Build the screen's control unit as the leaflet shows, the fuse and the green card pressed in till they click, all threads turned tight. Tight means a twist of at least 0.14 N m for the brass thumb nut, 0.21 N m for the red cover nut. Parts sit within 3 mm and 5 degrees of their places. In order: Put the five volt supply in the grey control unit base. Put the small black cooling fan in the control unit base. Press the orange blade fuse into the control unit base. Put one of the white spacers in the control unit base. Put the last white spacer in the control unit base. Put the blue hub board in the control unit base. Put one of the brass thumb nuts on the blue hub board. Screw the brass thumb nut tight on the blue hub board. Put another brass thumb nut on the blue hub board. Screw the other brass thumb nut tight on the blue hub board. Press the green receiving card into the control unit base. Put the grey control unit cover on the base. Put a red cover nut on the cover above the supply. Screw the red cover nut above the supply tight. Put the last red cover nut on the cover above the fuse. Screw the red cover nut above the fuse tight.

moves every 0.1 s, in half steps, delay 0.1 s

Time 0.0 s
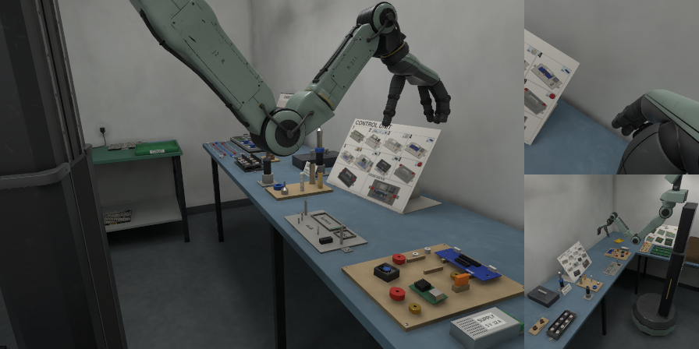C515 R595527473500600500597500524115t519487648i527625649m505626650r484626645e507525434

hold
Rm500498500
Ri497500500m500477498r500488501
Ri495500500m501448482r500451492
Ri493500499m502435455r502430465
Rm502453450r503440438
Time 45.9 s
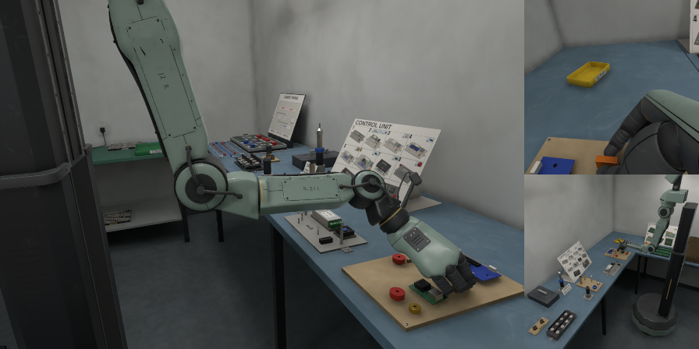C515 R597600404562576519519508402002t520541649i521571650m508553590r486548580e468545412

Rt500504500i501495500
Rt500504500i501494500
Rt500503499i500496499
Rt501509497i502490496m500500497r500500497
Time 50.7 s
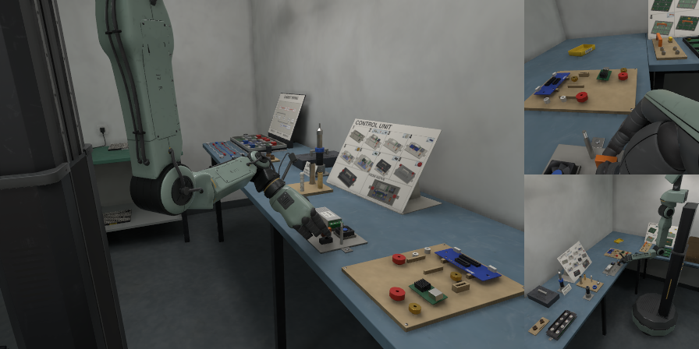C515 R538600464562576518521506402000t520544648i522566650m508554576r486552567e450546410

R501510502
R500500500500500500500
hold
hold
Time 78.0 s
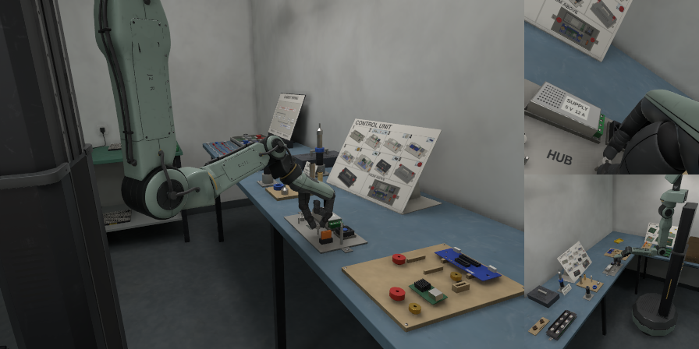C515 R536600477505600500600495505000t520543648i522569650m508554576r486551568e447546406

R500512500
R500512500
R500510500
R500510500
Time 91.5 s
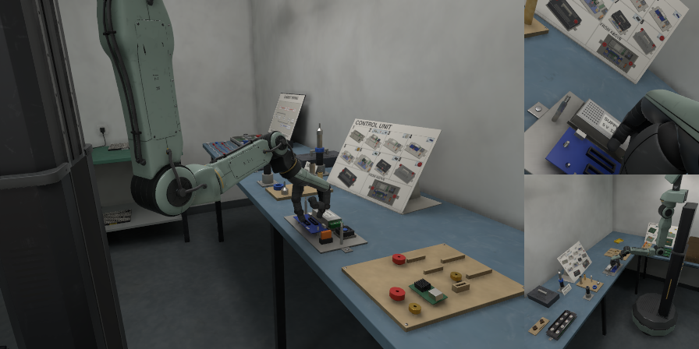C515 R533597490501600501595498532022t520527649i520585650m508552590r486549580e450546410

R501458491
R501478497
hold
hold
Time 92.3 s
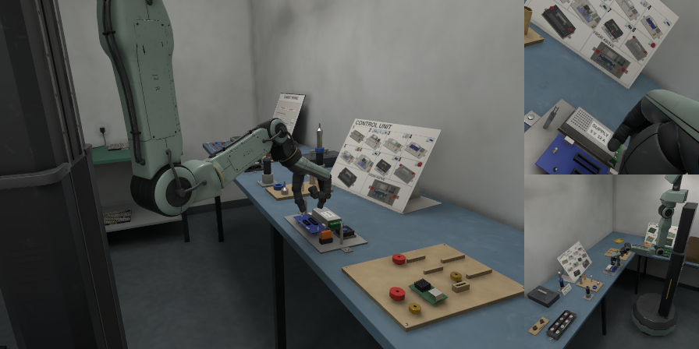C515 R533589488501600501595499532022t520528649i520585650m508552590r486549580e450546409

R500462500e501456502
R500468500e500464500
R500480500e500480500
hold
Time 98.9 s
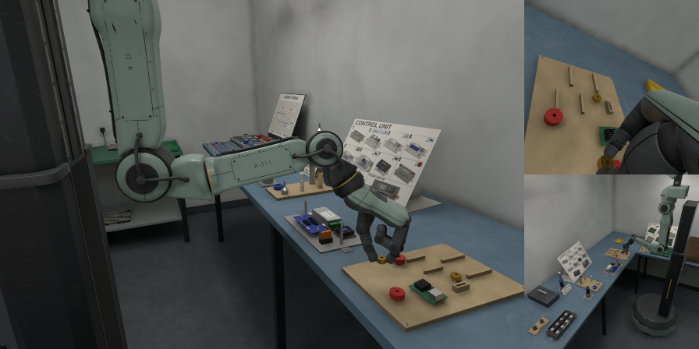C515 R558589417500600499595499468006t519538648i521572650m508554576r486551567e443538408

R468492598503512501500
R468492598502510499500
R466492598501510502500
R465492601501512502500
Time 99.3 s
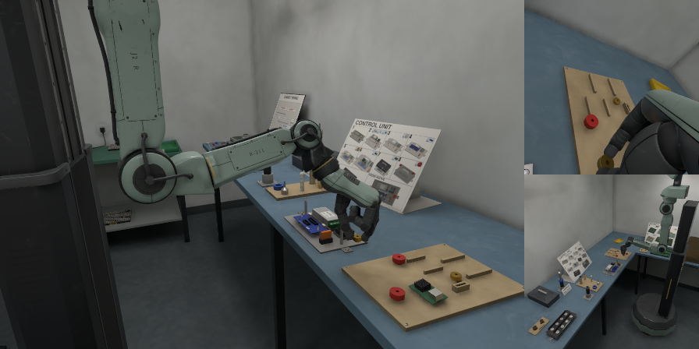C515 R551588436502600499592498460006t519538648i521572650m508554576r486551567e444538406

R466490605503512501500
R464492605503512503500
R465490607501512504500
R463490608501510502500
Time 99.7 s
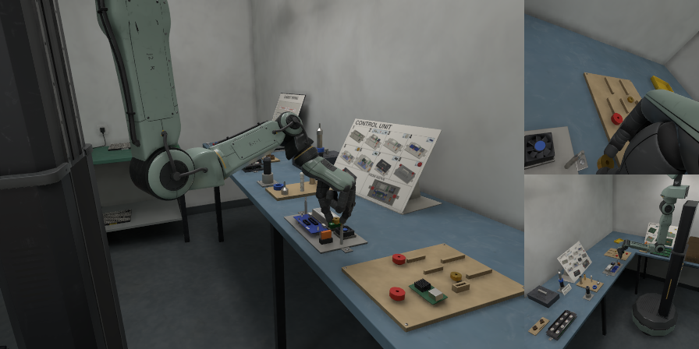C515 R544586458502600499588498452006t519538648i521572650m508554576r486551567e451538411

R463492608501510502500
R463492608501512504500
R465496607501512504500
R466506605501512502500
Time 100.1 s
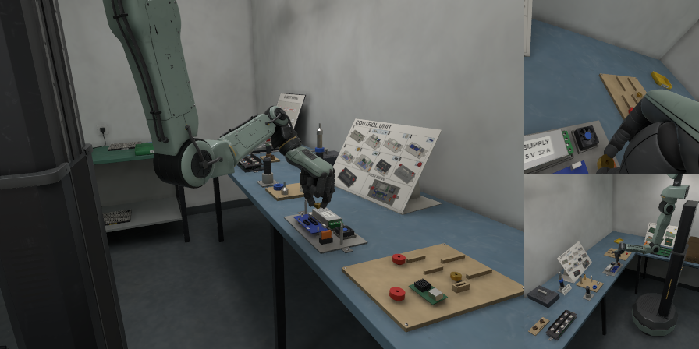C515 R535584481502600499583498444006t519538648i521572650m508554576r486551567e459537424

R469530593501510502500
R474552577501508502500
R485558543
R494550515
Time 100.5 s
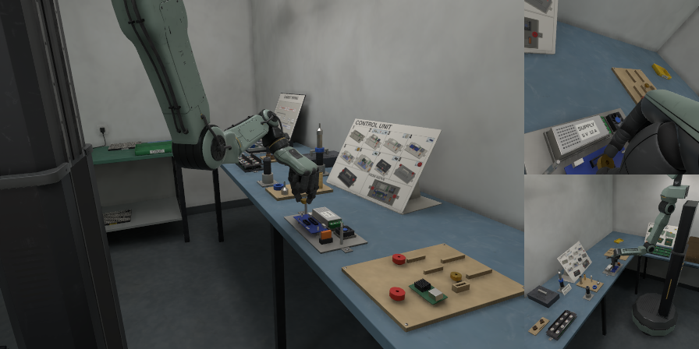C515 R528591503502600498578497437006t519538648i521572650m508554576r486551567e464532442

R500530500
R501508497503500501500
hold
R500500500
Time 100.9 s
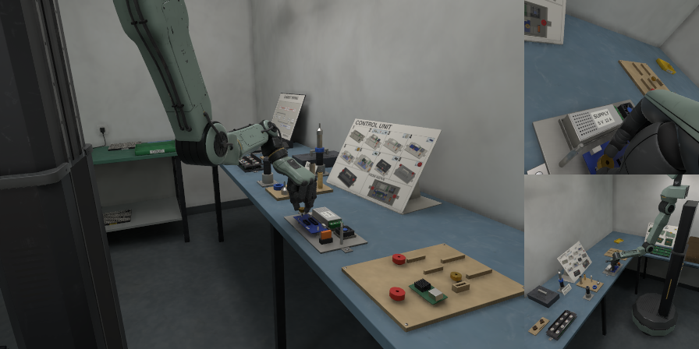C515 R528597503501600499578499437006t519538648i521572650m508554576r486551567e465531442

hold
R500504500
R500506500
R500508500
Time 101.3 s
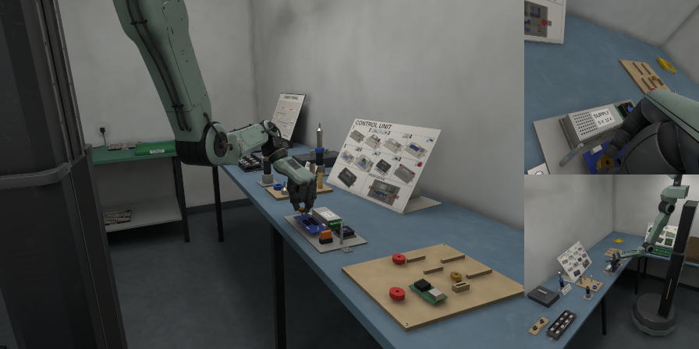C515 R528597503501600499578499437006t519538648i521572650m508554576r486551567e465531442

R500510500
R500512500
R500510500
R500506500
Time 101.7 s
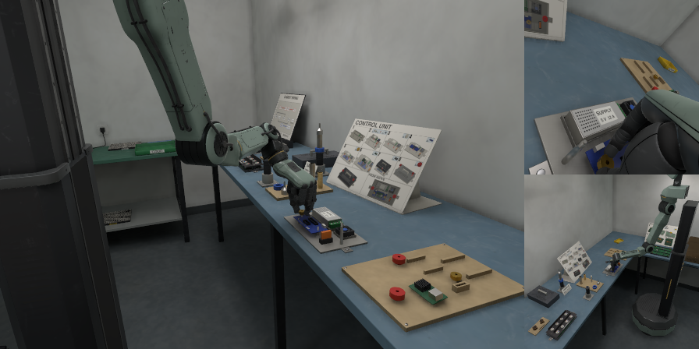C515 R528600503501600499578499437006t519538648i521572650m508554576r486551567e465531442

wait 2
Rt501507498i501493498
Rt500501500i500499500
Rt500499500i500501500
hold
Rt500499500i500501500
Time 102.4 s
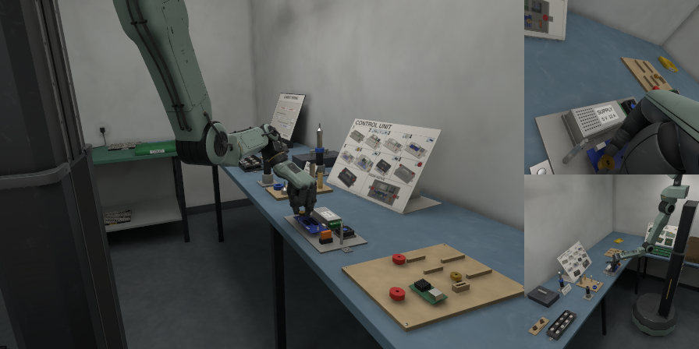C515 R528600503501600499578499437008t519537649i521574651m508554576r486551567e465531442

Rt500499500
Rt500495500i499504500
Rt501492500i499510499m500499506r500498505
Rm500499505r500497508
Rm500499509r500497508
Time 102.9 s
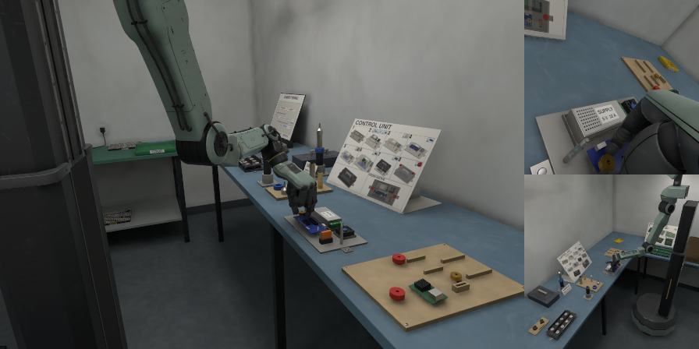C515 R528600503501600499578499437015t519532649i520578650m508554577r486551568e465531442

Rt500499500i500502500m500500505r500499507
Rm500501505
Rm500500503r500501503
Rm500500503
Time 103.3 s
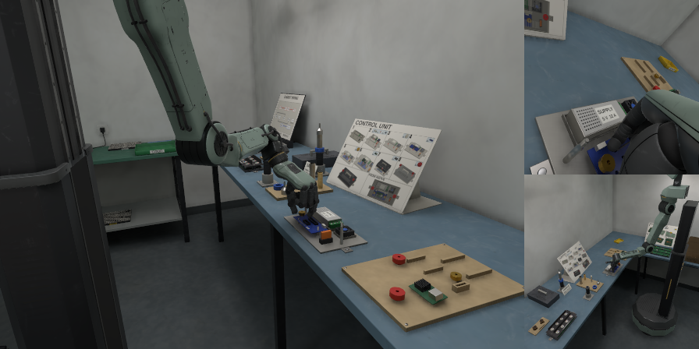C515 R528600503501600499578499437021t520528649i520584650m508553585r486548578e465531442

R491498499r500500501
R473496495501500502500m500500502
R461494498m500500502
R458496508501500502500
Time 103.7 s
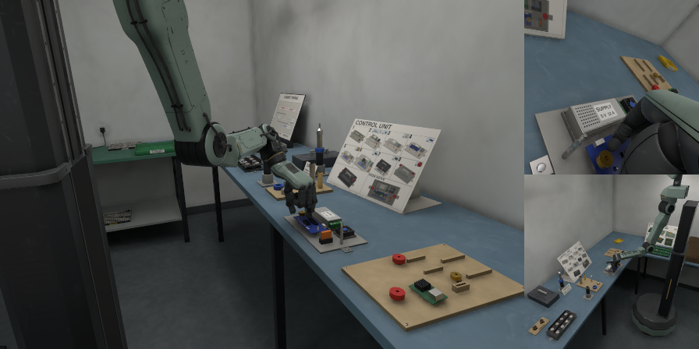C515 R525600503500600500578499437021t520528649i520584650m508553588r487548580e464532441

R466500518
R479502524i500498500
R496500525
R514500523i500498500
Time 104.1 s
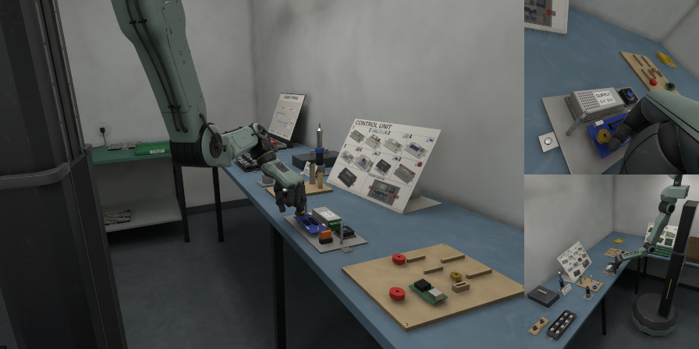C515 R518599507500600500578500437021t520528649i520584650m508553589r487548580e462531443

R525500523
R531500523
R533500516i499506501
R533500503i499507501
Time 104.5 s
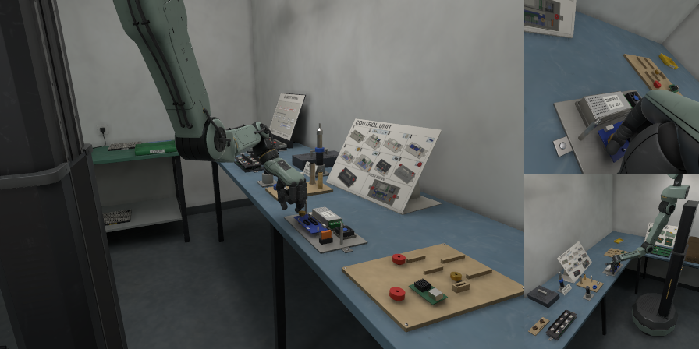C515 R521599511500600500578500437018t520528649i521578649m508553589r487548580e464529448

R528496490i499508502
R517496481i500502500
R503500478i500499500
R488502479
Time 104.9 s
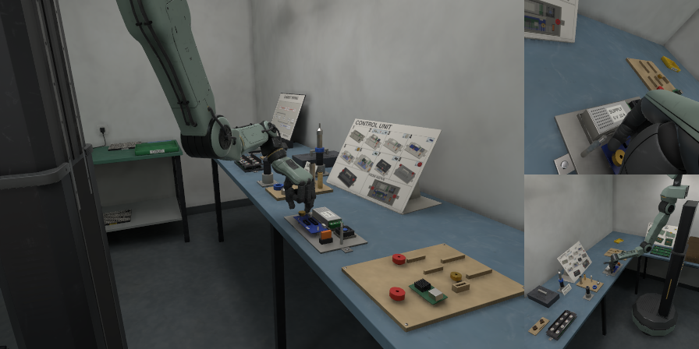C515 R527599509499600500578500437021t520528649i520584650m508553589r487548580e466529447

R478502480
R473506478
R468506481i499495499
R466504493i500492499
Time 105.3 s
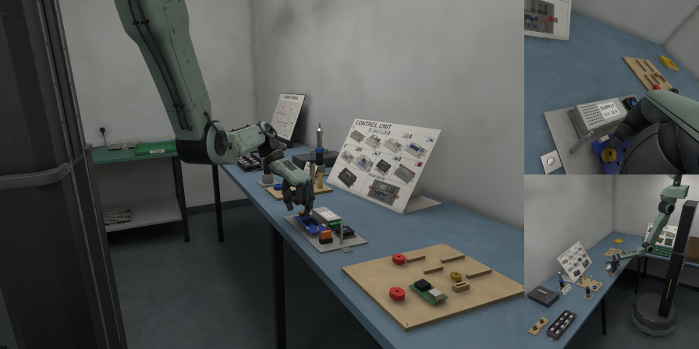C515 R524599506500600500578500437024t520528649i520590651m508553589r487548580e464531443

R471502508i500492499
R481502519i501493499
R497500522i500496499
R513500521i500501500
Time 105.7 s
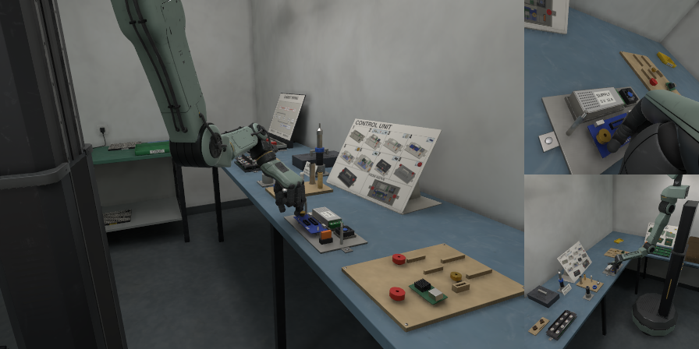C515 R518599506500600500578500437020t520528649i520582650m508553589r487548580e462532442

R524498521
R527498522i499506501
R529500516i499508501
R533500503i499509501
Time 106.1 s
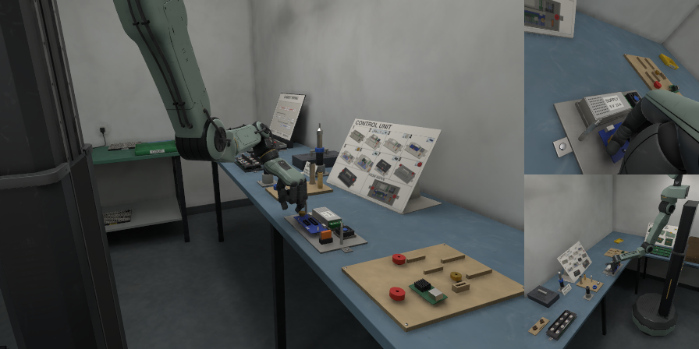C515 R521599511500600500578500437018t520528649i521578649m508553589r487548580e464529448

R531496491i499510502
R519496481i499504501
R503500478i500498500
R487502479
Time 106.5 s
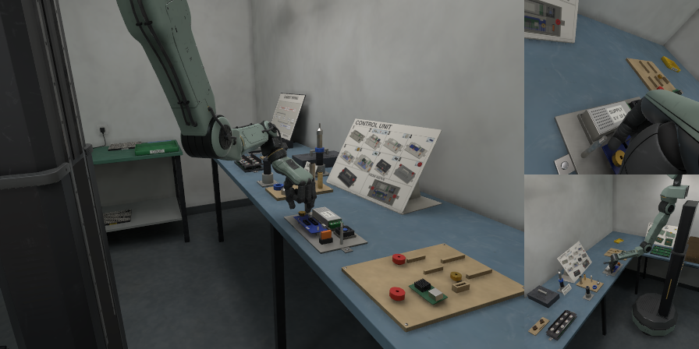C515 R527599510499600500578500437022t520529649i520587651m508553589r487548580e466529448

R476502481
R473504478i500497499
R471504483i500493499
R467504497i500491499
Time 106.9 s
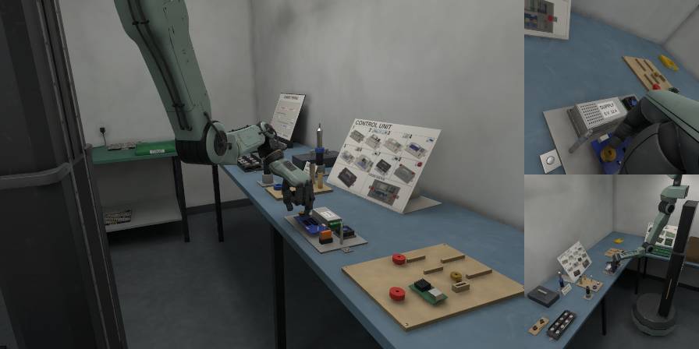C515 R524599505500600500578500437024t520528649i520590651m508553589r487548580e464531443

R471502508
R481502519i501492499
R497500522i500499500
R512500521i500501500
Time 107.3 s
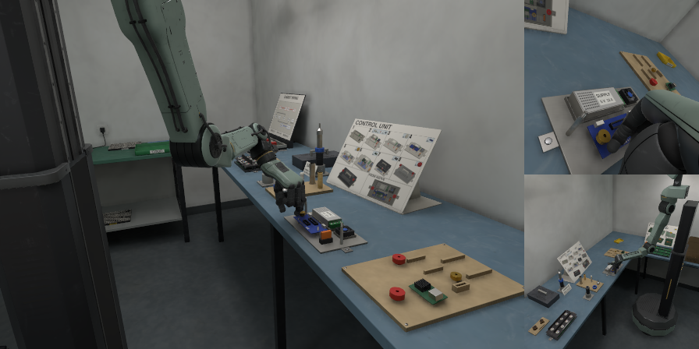C515 R518600507500600500578500437019t520528649i520581650m508553589r487548580e462531443

R522498520i500503500
R529500522i499506501
R525502517i499508501
Ri499509502
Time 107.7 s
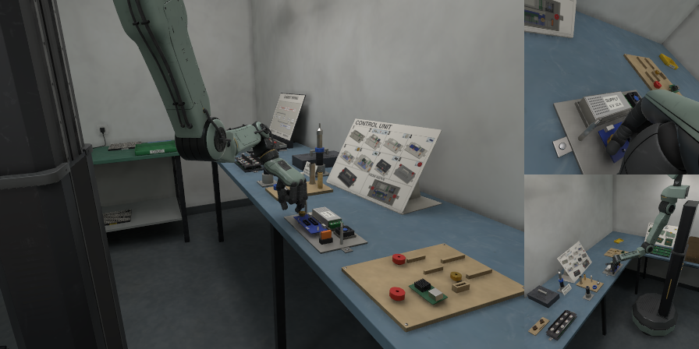C515 R521599511500600500578500437018t520528649i521578649m508553589r487548580e464529448

R506500500i499509502
Ri499509501
hold
Ri498508501
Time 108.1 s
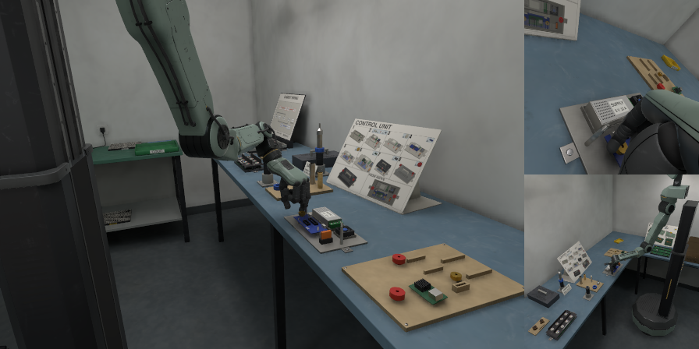C515 R523600512500600500578500437020t520529649i521582650m508553589r486548580e465529449

R508498493
R520496491
R523494486i498505500
R517496481
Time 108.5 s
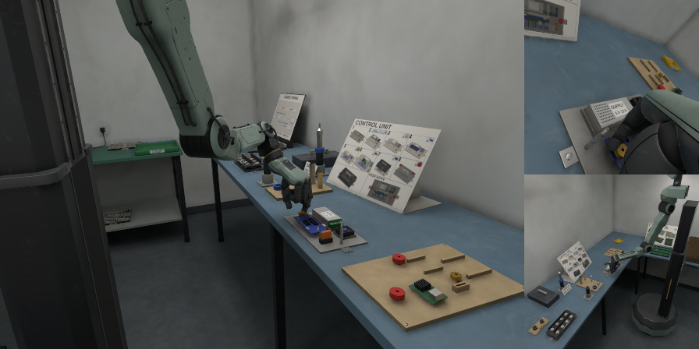C515 R526599511500600500578500437023t520529649i519588651m508553589r487548580e466529449

R503500478i500497499
R485502480i501495499
R476504481i501495499
R476504479i501495500
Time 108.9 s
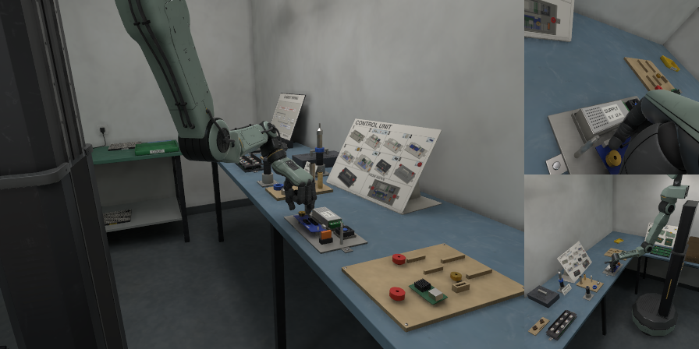C515 R526599508500600500578500437023t520528649i519588650m508553589r487548580e465530445

R471506484i500493499
R467504497i500491499
R472502510i500491499
R483502519i501492499
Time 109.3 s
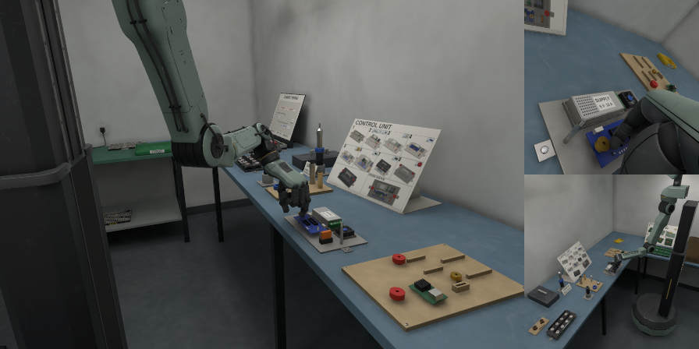C515 R520599504500600500578500437022t520528649i519587650m508553589r487548580e462532441

R499500522i500496500
R513500521i500502500
R524498521
R526500521i499506501
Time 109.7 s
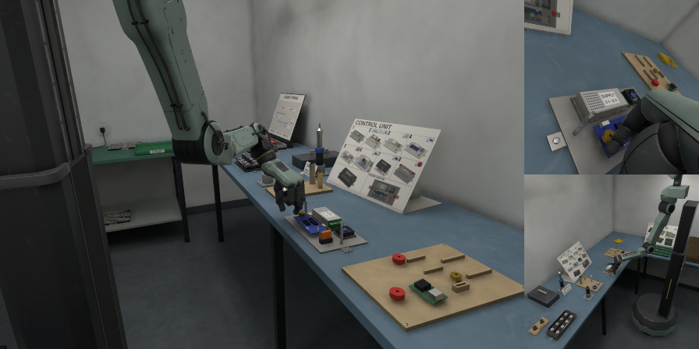C515 R519600509500600500578500437018t520528649i521578649m508553589r487548580e463531445

R529500516i499509502
R533498503i499509502
R530494490i499510501
R516496480i500502500
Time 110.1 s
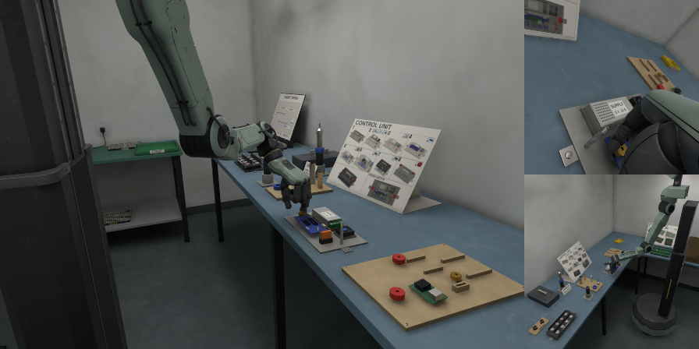C515 R525599512500600500578500437021t520529649i520584650m508553589r487548580e466528449

R500498477i500498499
R485500480i500497500
R476504481
R474508479
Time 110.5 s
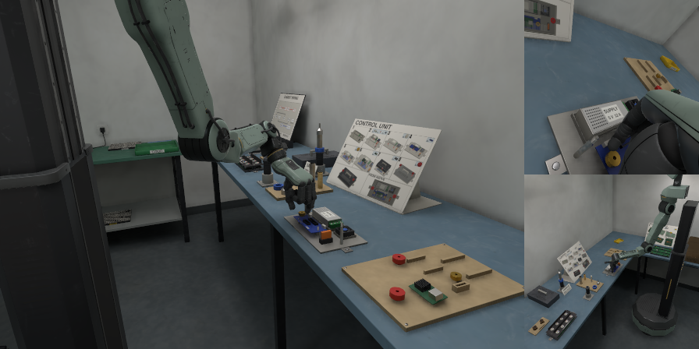C515 R526598508500600500578500437022t520528649i520586650m508553589r487548580e465530445

R471510484i500495499
R467508497
R472504510i500493499
R481502519i501493499
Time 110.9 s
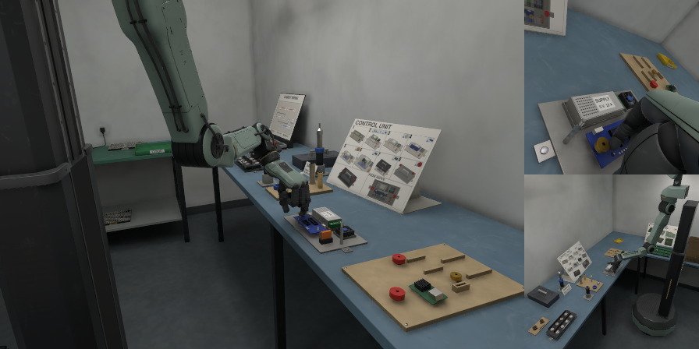C515 R520599504500600500578500437022t520528649i519587650m508553589r487548580e462532441

R497500522i500497500
R513500521i499500500
R524498521i500502500
R529498522i499505501
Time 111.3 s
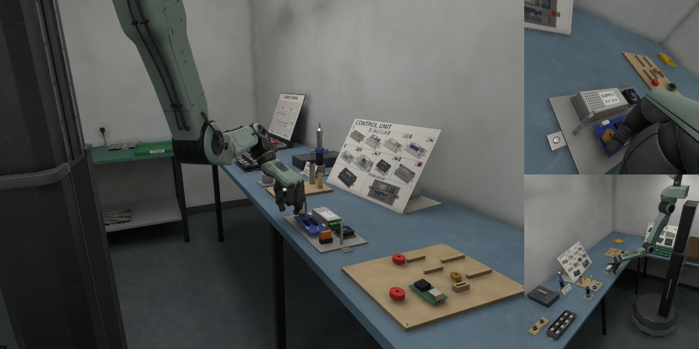C515 R519600508500600500578500437018t520528649i520578649m508553589r487548580e463531445

R531498515i499508501
R532498502i499509502
R528496490i499509501
R515496482i500502500
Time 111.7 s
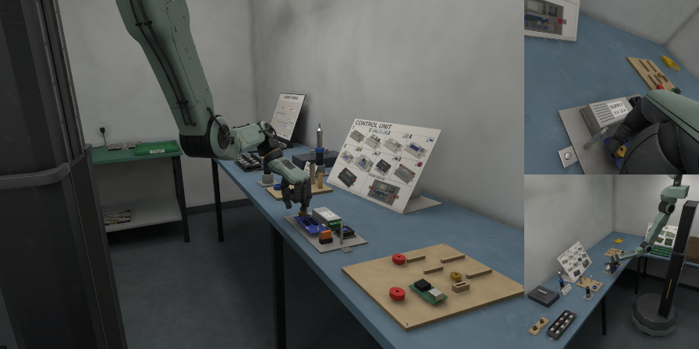C515 R525599512500600500578500437021t520529649i520584650m508553589r487548580e466528449

R501498478i500498500
R485502480
R476504481i500498500
R473508478
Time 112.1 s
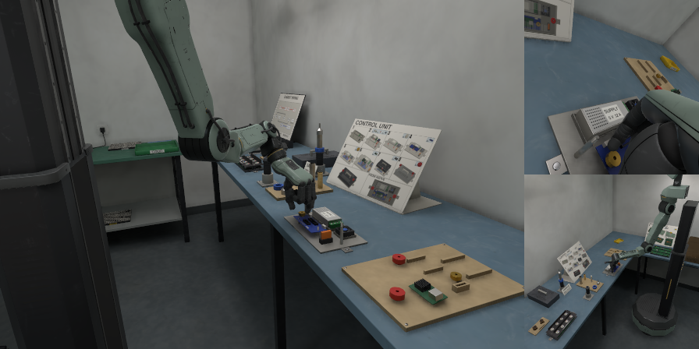C515 R526598508500600500578500437022t520528649i520586651m508553589r487548580e465530445

R471508483i500494499
R467506497i500493499
R472504510i500492499
R483502519
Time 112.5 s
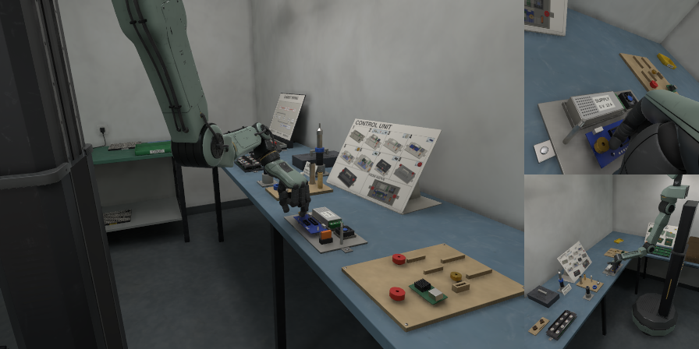C515 R520599504500600500578500437022t520528649i519587650m508553589r487548580e462532441

R499500522i500496499
R513500521i500499500
R519500517i500502500
Ri499506501
